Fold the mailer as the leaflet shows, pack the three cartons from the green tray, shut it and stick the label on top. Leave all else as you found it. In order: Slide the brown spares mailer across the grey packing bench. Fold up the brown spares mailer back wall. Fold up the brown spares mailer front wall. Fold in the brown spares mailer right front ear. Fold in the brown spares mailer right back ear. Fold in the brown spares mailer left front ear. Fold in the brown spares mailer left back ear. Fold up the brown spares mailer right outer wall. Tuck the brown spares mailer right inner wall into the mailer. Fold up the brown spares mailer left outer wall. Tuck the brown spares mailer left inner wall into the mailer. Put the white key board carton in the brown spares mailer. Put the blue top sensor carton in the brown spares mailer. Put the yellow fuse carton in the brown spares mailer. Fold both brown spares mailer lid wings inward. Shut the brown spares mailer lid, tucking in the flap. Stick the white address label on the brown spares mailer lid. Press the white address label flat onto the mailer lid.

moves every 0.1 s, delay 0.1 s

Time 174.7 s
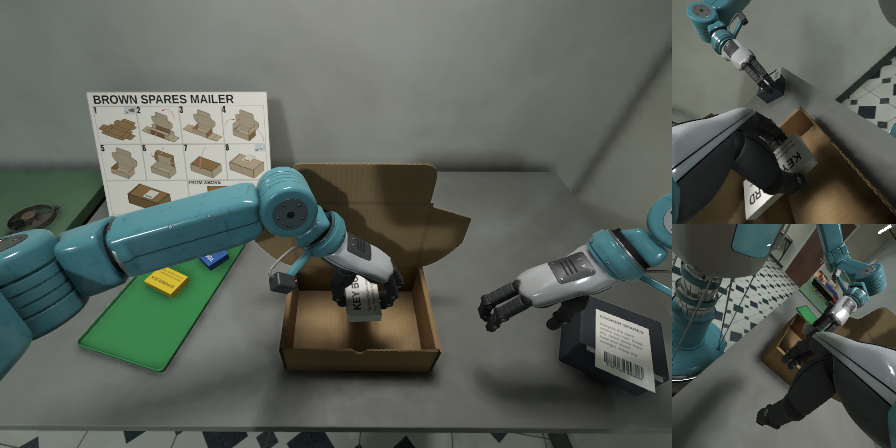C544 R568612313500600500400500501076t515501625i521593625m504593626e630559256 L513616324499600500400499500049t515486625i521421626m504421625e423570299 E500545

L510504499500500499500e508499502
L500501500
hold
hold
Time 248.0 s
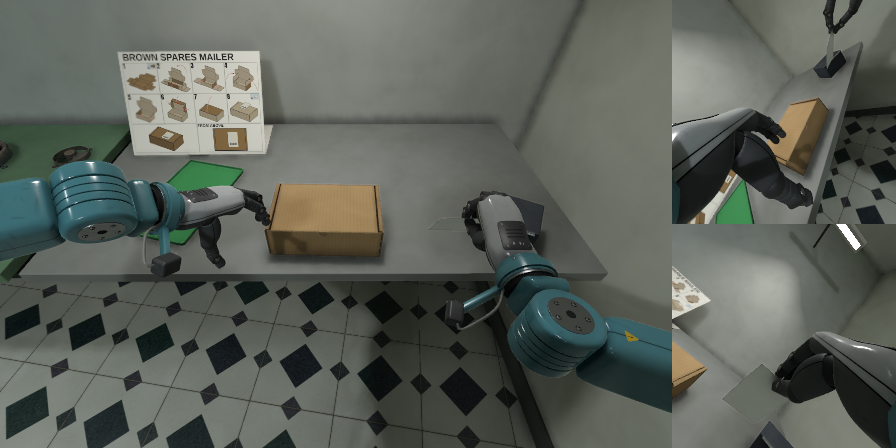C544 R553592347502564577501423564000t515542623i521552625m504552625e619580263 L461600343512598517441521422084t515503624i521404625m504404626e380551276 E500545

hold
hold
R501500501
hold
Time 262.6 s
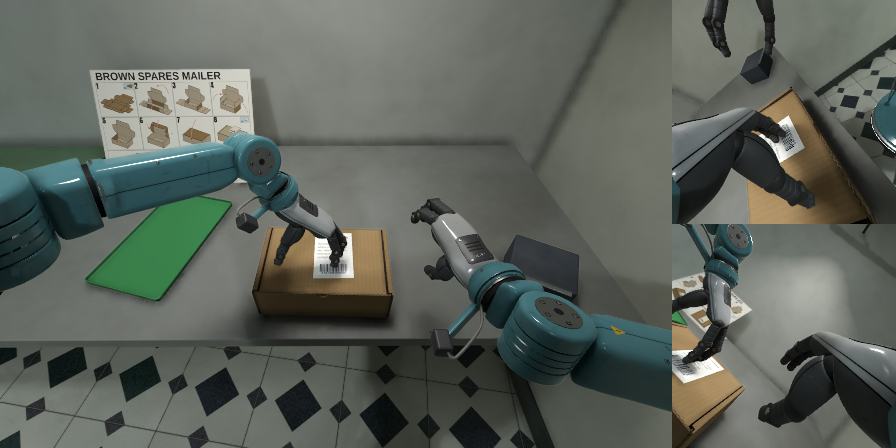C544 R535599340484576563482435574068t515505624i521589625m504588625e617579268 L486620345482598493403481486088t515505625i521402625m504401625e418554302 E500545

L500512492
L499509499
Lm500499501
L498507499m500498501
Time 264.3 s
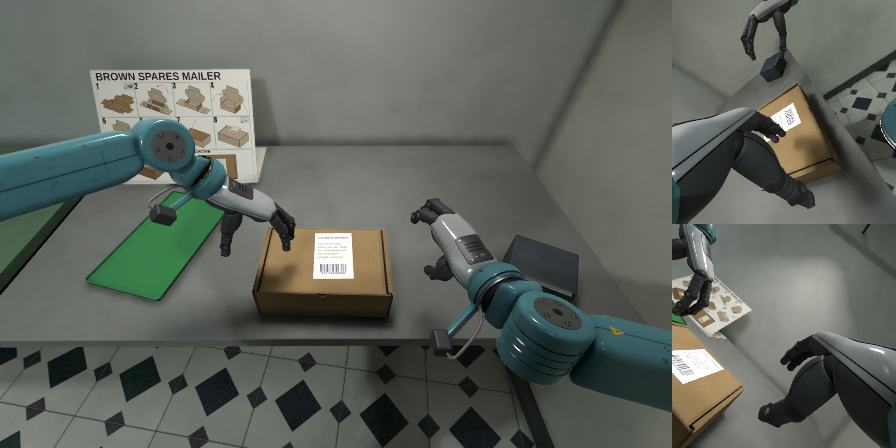C544 R535599340484576563482435574068t515505624i521589625m504588625e617579268 L460608347494600497404493474088t515505625i521402625m504402625e393550290 E500545

L459483508502495495500e478493481
L470488505502496496500
L486495502
hold
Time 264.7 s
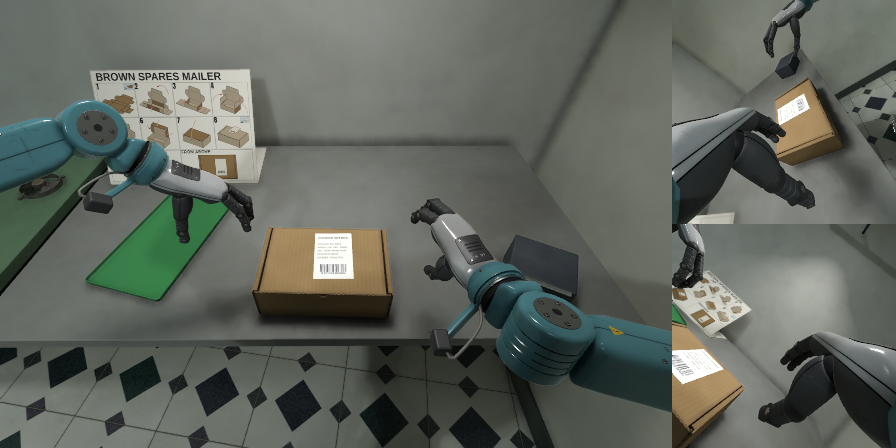C544 R535599340484576563482435574068t515505624i521589625m504588625e617579268 L446602350500600500405500468088t515505625i521402625m504402625e386549284 E500545

hold
hold
L500500500
hold
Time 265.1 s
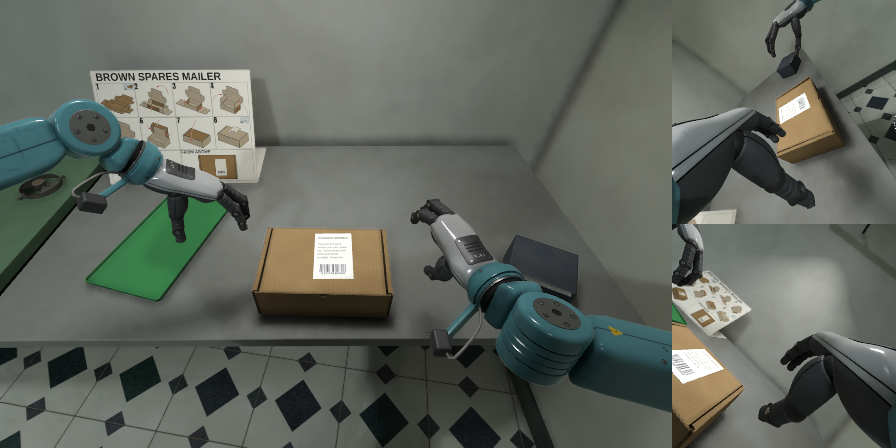C544 R535599340484576563482435574068t515505624i521589625m504588625e617579268 L446602350500600500405500468088t515505625i521402625m504402625e386549284 E500545

hold
hold
hold
hold
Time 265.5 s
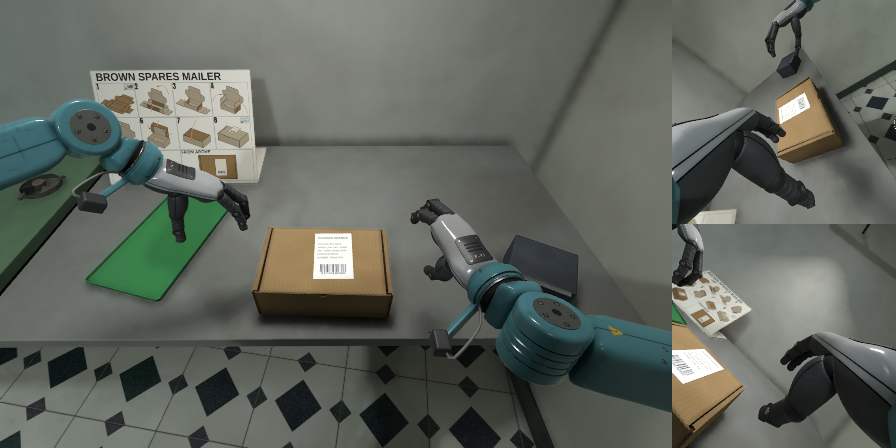C544 R535599340484576563482435574068t515505624i521589625m504588625e617579268 L446602350500600500405500468088t515505625i521402625m504402625e386549284 E500545

hold
hold
hold
hold
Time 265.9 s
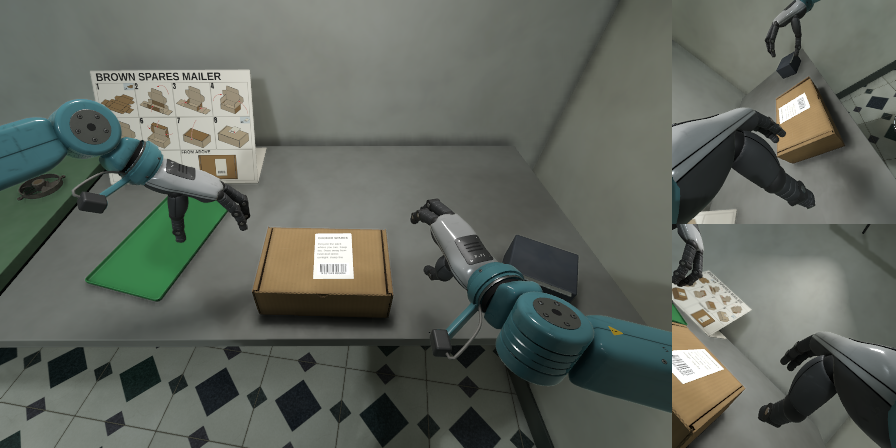C544 R535599340484576563482435574068t515505624i521589625m504588625e617579268 L446602350500600500405500468088t515505625i521402625m504402625e386549284 E500545

done
